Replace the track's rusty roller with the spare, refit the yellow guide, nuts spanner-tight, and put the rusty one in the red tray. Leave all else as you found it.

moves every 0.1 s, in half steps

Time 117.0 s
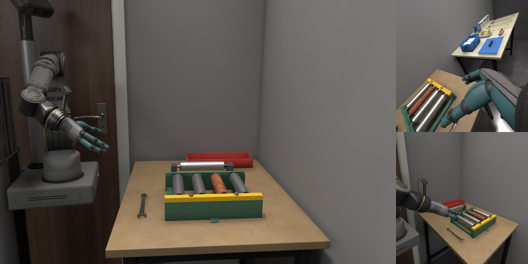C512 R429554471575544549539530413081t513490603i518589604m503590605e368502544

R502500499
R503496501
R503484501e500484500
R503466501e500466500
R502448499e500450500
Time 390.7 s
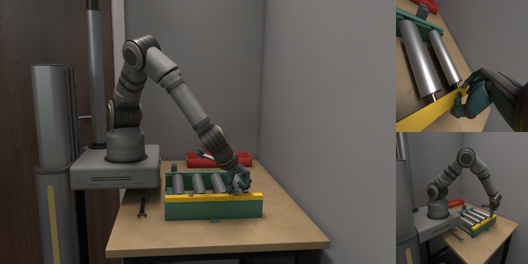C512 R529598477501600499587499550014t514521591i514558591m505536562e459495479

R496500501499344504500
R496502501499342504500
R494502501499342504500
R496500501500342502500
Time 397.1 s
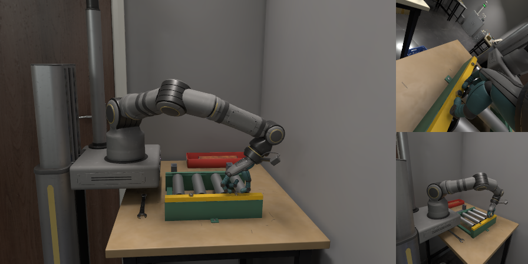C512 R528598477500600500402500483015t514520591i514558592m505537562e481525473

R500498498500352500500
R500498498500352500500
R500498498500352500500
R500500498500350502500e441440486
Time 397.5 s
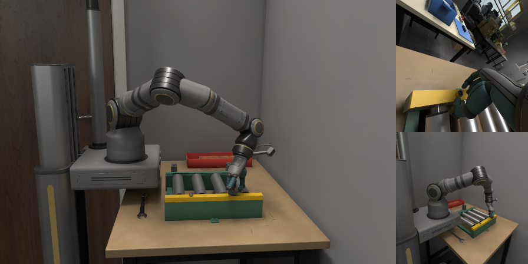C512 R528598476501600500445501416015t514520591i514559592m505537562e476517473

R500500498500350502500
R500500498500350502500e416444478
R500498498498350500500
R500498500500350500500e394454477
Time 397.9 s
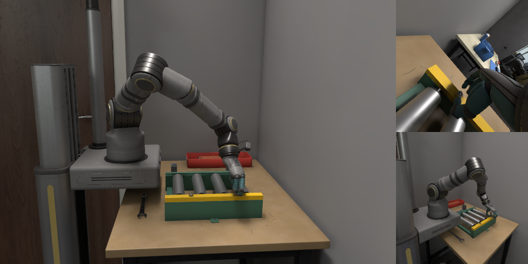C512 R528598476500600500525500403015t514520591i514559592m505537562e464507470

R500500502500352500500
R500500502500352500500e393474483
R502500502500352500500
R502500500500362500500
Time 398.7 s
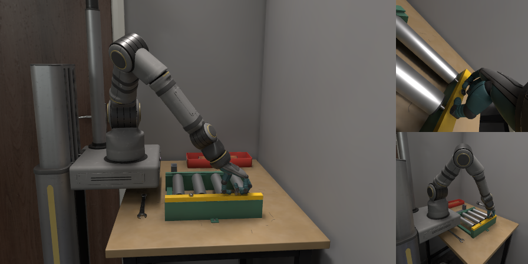C512 R528599476499600500600501505015t514520591i514558591m505537562e450494476

R512488500501388496500
R506490501500368500500
R496498501500358502500
R492502501499354504500
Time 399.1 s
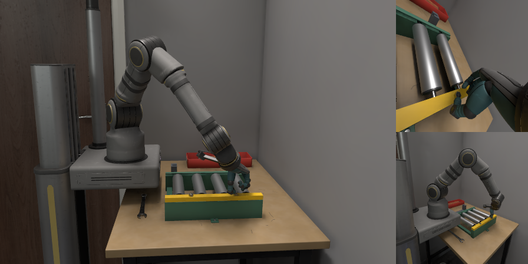C512 R529598477502600500572499569015t514520591i514558591m505537562e462494481

R492502501499352504500
R494502501499350504500
R496502501499350504500
R496500501500352502500
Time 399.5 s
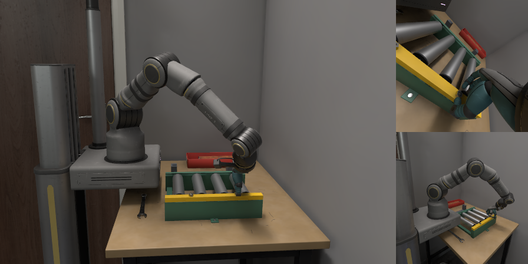C512 R529598477501600500498500600015t514520591i514558591m505537562e472505478

R498500502500352502500
R498498502500382502500
R500498502500424502500
hold
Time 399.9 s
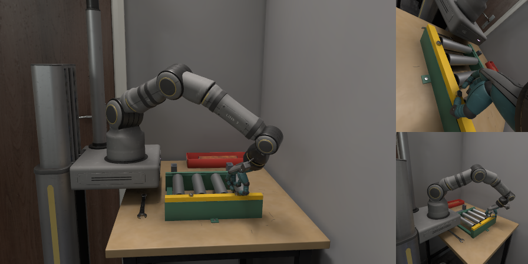C512 R528598477500600500441500580015t514520591i514558591m505537562e481513480

hold
hold
R500500500
Rt500503500i500497500
R500500500500502500500t500505500i500495500
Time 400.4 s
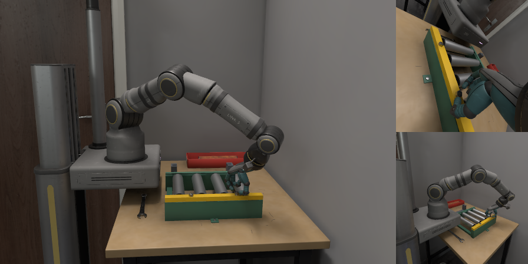C512 R528598477500600500439500579013t514521591i514557592m505537562e482514481

hold
R500500500500504500500i500495500
Rt500502500i500495500
R500500500500504500500i500495500
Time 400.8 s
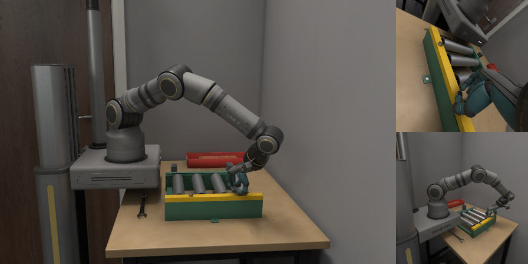C512 R528598477500600500440500580007t514525591i515552592m505537562e482514480

R500498500500504500500t500502500i500495500
R500498500500504500500t500498500i501495500
R500498500500504500500i501495500
R502500500500504500500t501502498i501497498
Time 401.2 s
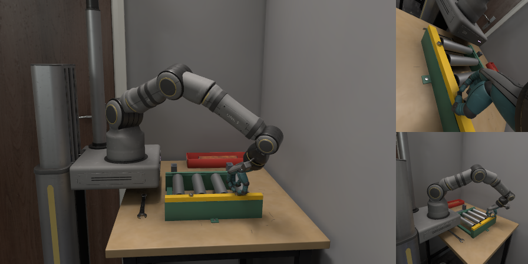C512 R528598477500600500442500581005t514524591i516547593m505537562e482513480

R502500500500510500500t501504498i501497497m500500499
R502500498500528500500t501505498i501496497m500500498
R500500498500554500500t500504499
R500500498500592500500t500505499i500494498m500500498
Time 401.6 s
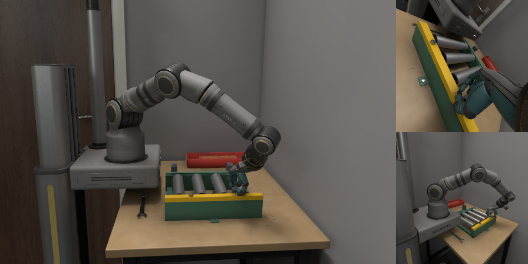C512 R528598477500600500457500590003t515526590i516548592m505537560e480512479

R502500498500624500500i500493497m500500498
R502500498502646500500t501506498m500500498
R503502496502656500500t501507497i502492495
R501502496502660500500
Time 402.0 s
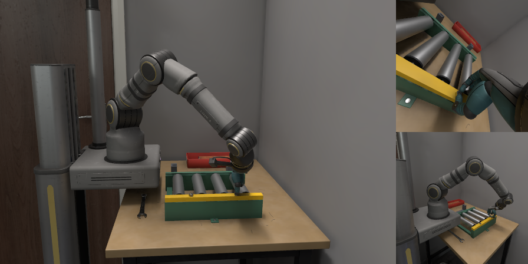C512 R529598477500600500532500595003t514526590i516547592m505537558e470503477

R501502496500662500500t501509497i502491495m500500499
R498500498500662500500
R498500498502654500500t501510496i501490494m500500498
R496502497502628502500t501512495
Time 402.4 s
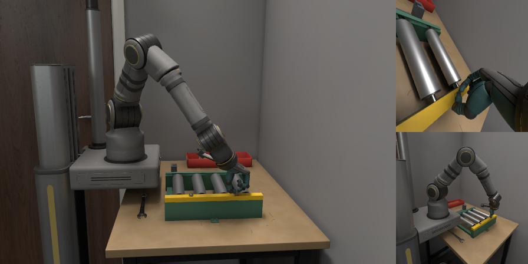C512 R529598476502600500593498537004t514525591i516546592m505537557e459493481

R494506499502598502500
R492508503501576504500t502513493i502490493
R492506501499566504500
R494502501500566502500t503513494i503488493m500500499
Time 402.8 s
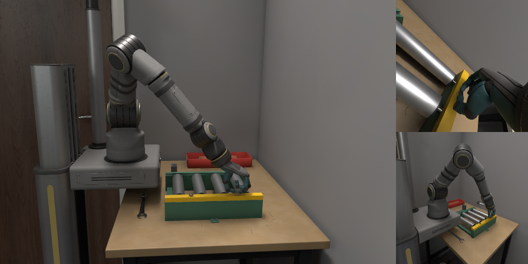C512 R528598476499600500600501494003t513528589i515549592m505537556e448495474

R498498500500588500500i503485491
R498498500500618498500
R498500500500642498500t503512495i504483490m500501499e559542482
R498500502498654498500t502513494i503483489
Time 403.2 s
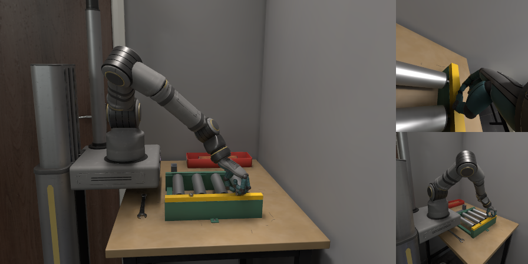C512 R528598476499600501577501436003t515528590i515549593m505537555e447503466

R498500502498660498500e613540512
R497500504498660500500t502515493i504483488m500500499
R497500504498660500500e614556522
R499500506498660502500t502516491i503482487m500500499
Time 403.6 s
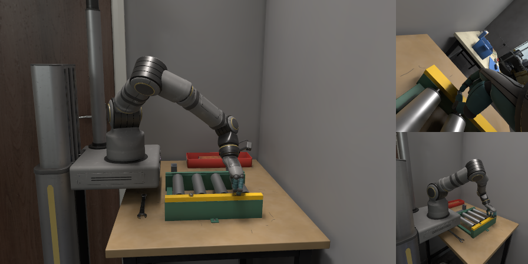C512 R528598476501600501500501400003t515527590i515548593m505538554e464510468

R499502506498660502500
R499502506498660502500e576568523
R501502506500660502500e561554525
R503502506500660502500
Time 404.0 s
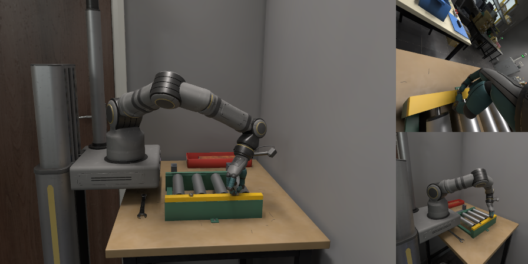C512 R527598476500600500423501436003t515527590i516548593m505538554e477519472

R503502505500660500500
R503502505500660500500
R504502503500660500500
R506502503500660500500e476536466
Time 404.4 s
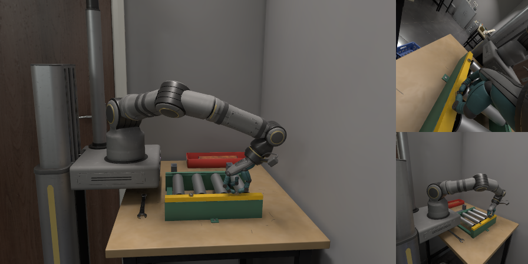C512 R528598477501600500402501519003t515527590i516548593m505538554e480526472

R506502501500660502500
R504502501502656500500t502514493i502485490m500500499
R504502499502616500500t501506498i501494497
Rt500499500i500501500m500500501
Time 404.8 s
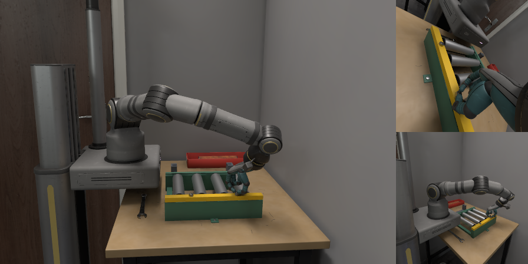C512 R528598477501600500438501579003t514527590i516548593m505538553e472528465

Rm500500501
R500502500500504500500t500497500i499502500
R500500500500480500500t500497500i500503500
R500500502500454500500t500494501i500507500m500500501
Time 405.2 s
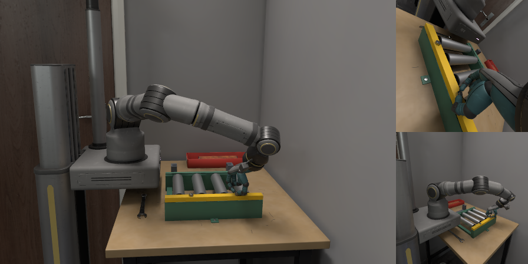C512 R528598477500600500443500582007t514524590i516550593m505538554e471528464

R500500502500418500500t500493500i499510499m500499504
R500500502500386500500t499496500i498507499m500499506
R498500500500364500500t500499500m500499506
R498498500498356502500t500501500m500500504
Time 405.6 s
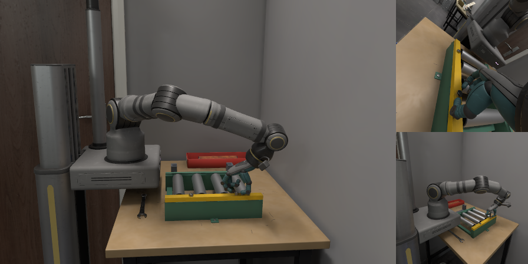C512 R528598477501600500406501535015t514520590i514558592m505536560e478528469

R498498500498352502500m500500503
R500498500498352502500e506450527
R500498498500350502500
R498498498500350502500
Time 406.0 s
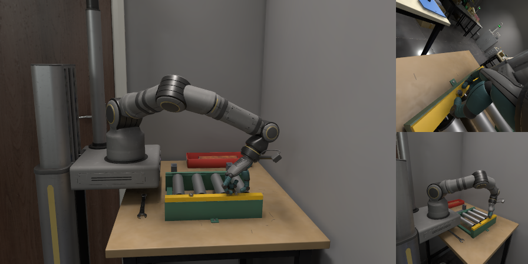C512 R528598477501600500410500456014t514520590i514558592m505537562e480522474

R498500498500350502500
R498500498500352500500e449438491
R500500498500352500500
R500498498500352500500
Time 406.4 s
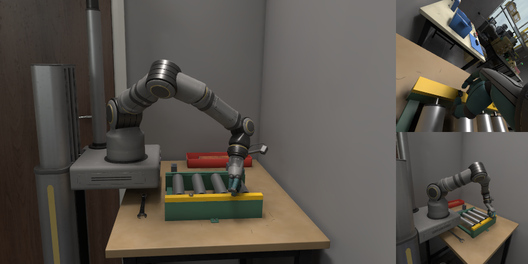C512 R528598476501600500462500408014t514520590i514558592m505537562e474512473

R500498498500350500500e413442484
R500498500500350502500
R500500500500350502500e396458480
R502500502500350500500
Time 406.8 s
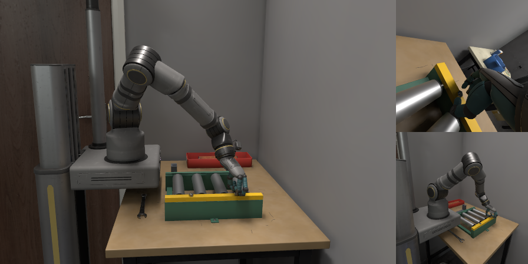C512 R528598476500600500542500409014t514520590i514558592m505537562e459503471

R502500500500350500500e401476484
R502500500500352500500
R500502500500360500500
R504502501500368498500
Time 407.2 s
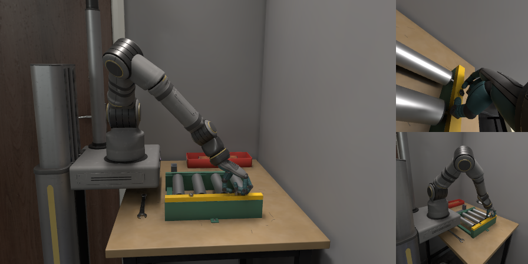C512 R528599476498600500597502478014t514520590i514558592m505537562e447498470

R508496499503372496500e564452578
R510490499503368494500e577476559
R506490499502360498500
R498494502502354502500
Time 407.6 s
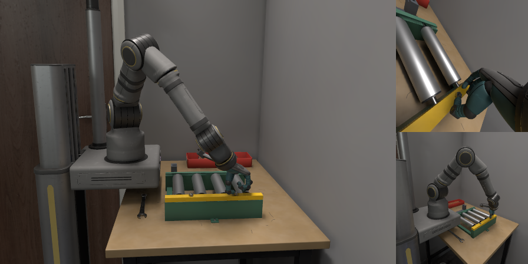C512 R530598477502600500587499549014t514520590i514558592m505537562e457493480

R494500501499352504500
R494502501499350504500
R494502501500350502500
R495500503500352502500
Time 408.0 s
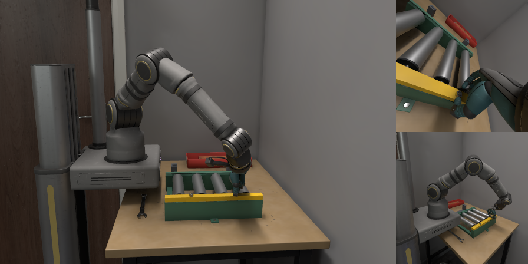C512 R529598477501600500522500597014t514520590i514558592m505537562e467503476

R496500501500352502500
R498500502500352502500
R498500502500372502500
R500498502500416502500
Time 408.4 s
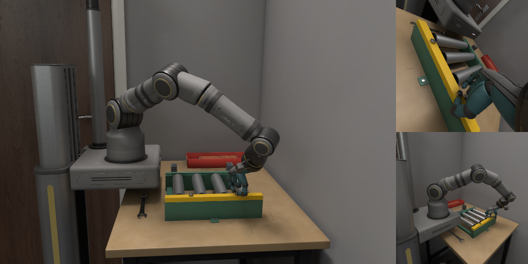C512 R528598477501600500448500585014t514520590i514558592m505537562e478513477

R500498502500458502500
hold
hold
hold
R500500500500494500500t500502500i500498500
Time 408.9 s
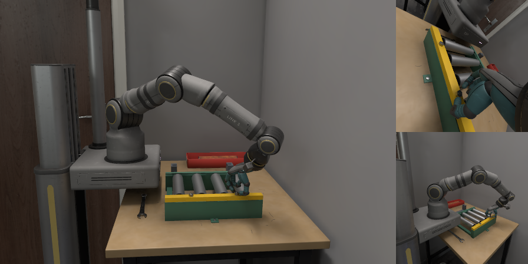C512 R528598477500600500439500579014t514520590i514558592m505537562e481515479

R500500500500490500500t500505500i500495500
hold
R500500500500496500500i501495500
R500498502500502500500i501495500
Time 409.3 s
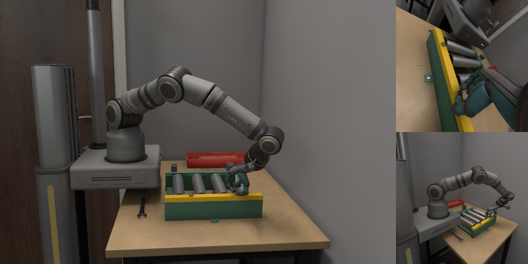C512 R528598477500600500435500576008t514525590i515554592m505537562e482515479

Rt501502500i501495500
R500498500500504500500t500502500i500495500
R500500500500504500500t500503500i500495500
R500500500500504500500t500498500i501495500
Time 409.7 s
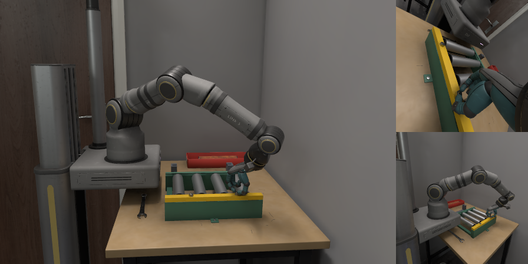C512 R528598477500600500437500577003t514526591i515548592m505537562e481515479

R500500500500508500500t501502499i501497498
R500500500500526500500t501503498i501497497m500500499
R502500498500550500500t500505498i500496497m500500498
R502500498500586500500i500496498
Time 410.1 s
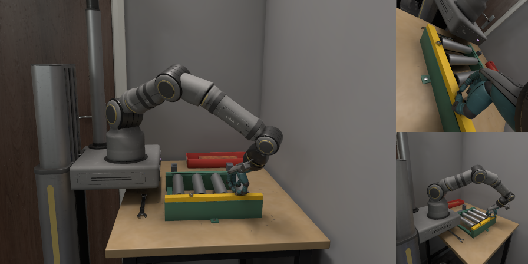C512 R528598477500600500443500582003t515526590i516548592m505537562e480514478

R502500498500616500500i501495498m500500498
R503500496500638500500t501505498m500500498
R503500496500646500500t501506498i501494497
R501500496500650500500
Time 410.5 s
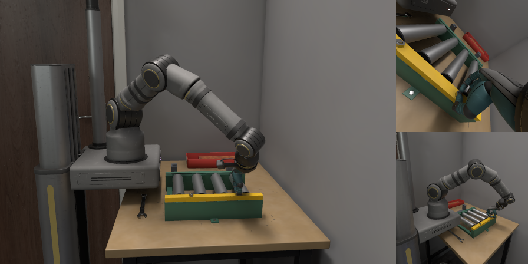C512 R529598477500600500511500599003t514526590i516547592m505537559e470506475

R501500496502650500500t501508497i501492496m500500499
R500500498502652500500
R498502498502650500500
R498502498500644500500t501510496i502491495m500500499
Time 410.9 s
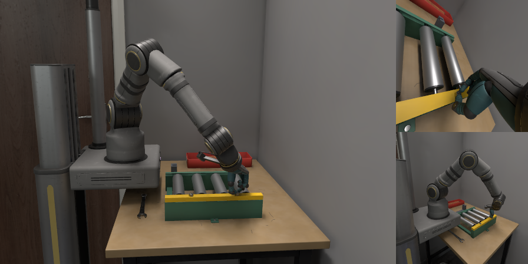C512 R529598476501600500580499559003t514526591i515547592m506537558e459495478

R494506499500636502500
R492508501499634504500t502512495i502490494m500500498e419526442
R492506501501638504500e434552422
R494502501502644502500e473558432
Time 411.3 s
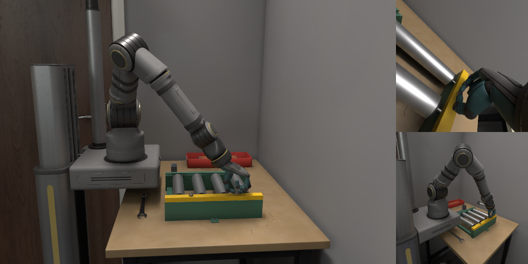C512 R529598476500600500600500497003t514527590i516548592m506537557e449495474

R496498499500648498500t502511496i503486492
R498500502499650496500e567542485
R498500502498650498500t501512494i503485490m500501499
R497500504498650500500e604546510
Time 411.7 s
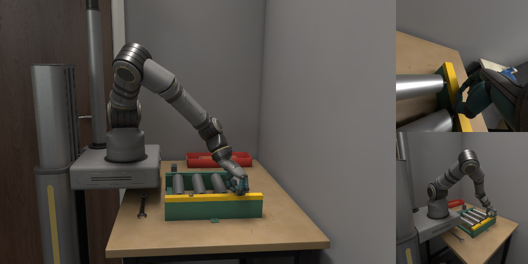C512 R528598476500600501559501419003t515527590i515548593m506537556e455502470

R499500504498650500500t501514493i503484489
R499500506498650500500
R499500506498650500500e590562519
R501500506500650502500t502516492i503483488m500500499
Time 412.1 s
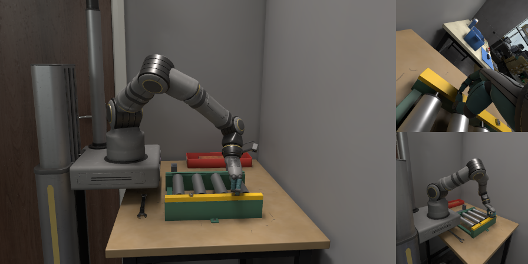C512 R527598476501600500480500402003t515527590i516548593m506538555e470510472

R501502506500650502500
R501502506500650502500t502517491i503482487m500500498
R501502506500650500500e538562503
R503502505500650500500
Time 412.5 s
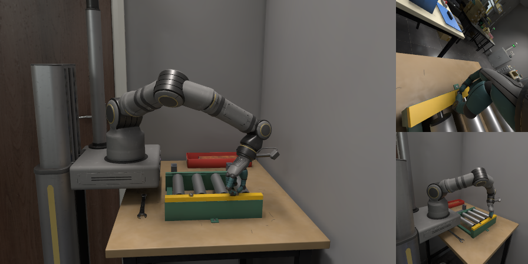C512 R527598477500600500414500449003t515527590i516548593m506538553e479519474

R503502505500650500500
R504502503500650500500
R504502503500650500500e480536467
R504502501500650500500
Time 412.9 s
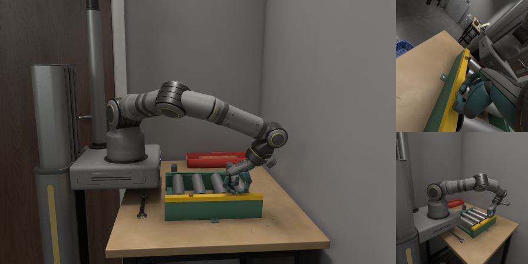C512 R528598477500600500402500518003t515527590i516548593m506538553e480526472

R504502501500650500500i503483487
R504502501500620500500t500508496i501491495
R502502500500576500500t501500500i500500501
R502502500500532498500t500499500i500501500
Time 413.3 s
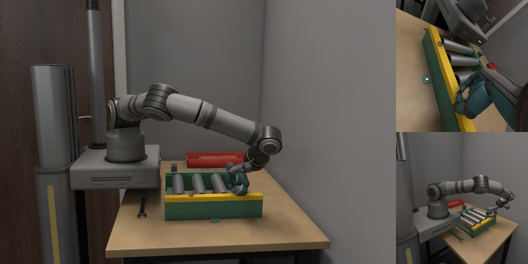C512 R528598477499600500444500583003t514526590i515548593m506538553e472527465

R502502500500508498500t501498500i501502500
R502502500500486498500t500497500i500503500
R500502500500462500500t500496501i500504500
R500500500500428500500t500492501i499510499m500499504e537514523
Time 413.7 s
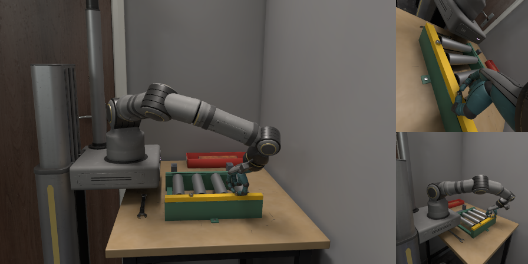C512 R528599477500600500442500582008t514524590i516550593m506538553e472527465

R500500500500394500500t500496500i499508499m500500505
R500500500500370500500t500499500m500500505
R498498500500358500500i499502499m500500505
R498498500500354502500t500501500m500499504
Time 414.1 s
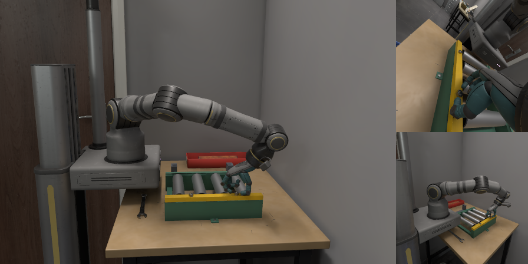C512 R528599477501600500405501531015t514520591i515558592m506537559e479528471

R498498500498352502500m500499503
R498498498498350502500m500500502e494458511
R498498498500350500500
R500498498500350500500
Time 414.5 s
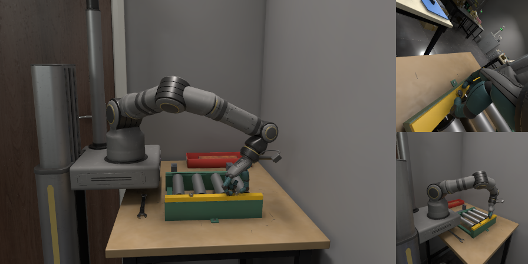C512 R527599477500600500412500452015t514520591i514559591m506536562e479521473

R500498498500350500500
R500498498500352502500e440440484
R500500498500352502500
R500500498500352502500
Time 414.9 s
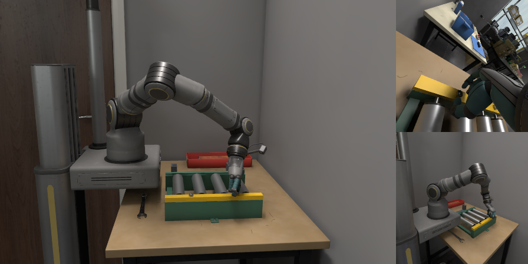C512 R528599476500600500466500406015t514520591i514559591m506537562e471512471

R500500500500350500500e404448479
R500500500500350500500
R500498502500350500500e390464479
R502498502500350500500
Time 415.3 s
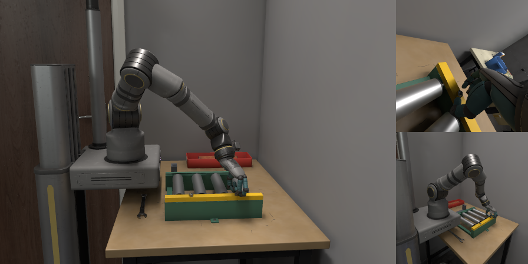C512 R528599476500600500546500411015t514520591i514559591m506537562e456504468

R502500502500352500500
R502500500500364498500e442472510
R500500500502384498500
R502502498502404498500
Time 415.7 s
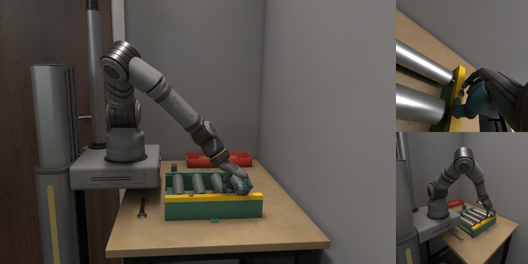C512 R528599477499600500598501478015t514520591i514559591m506537562e445499469

R508496497501412496500e574440589
R512492498501400494500i500500501e585464574
R510492497501380496500
R502494500500364500500
